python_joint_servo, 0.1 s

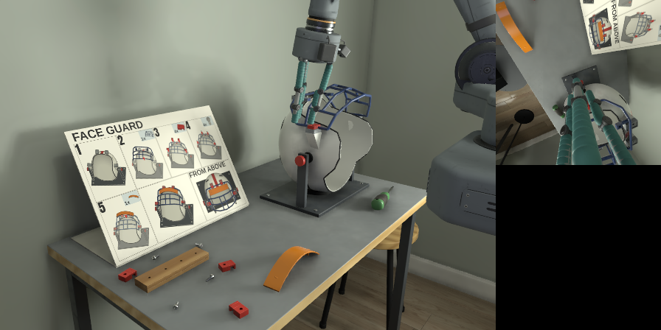R joints 52 -59 17 109 -14 53 -122, 530 -73 271, 17 3 -99, 89 43 16, 32. Torso joints 746. Camera -15 760 472, 62 -72 -31, -76 -65 0
arm.servo_j([0.907, -1.037, 0.292, 1.894, -0.236, 0.918, -2.136])
arm.gripper.move(0.032)
torso.move(0.746)

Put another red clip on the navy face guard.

arm.servo_j([0.852, -1.154, 0.242, 2.035, -0.215, 0.697, -1.827])
arm.gripper.move(0.040)
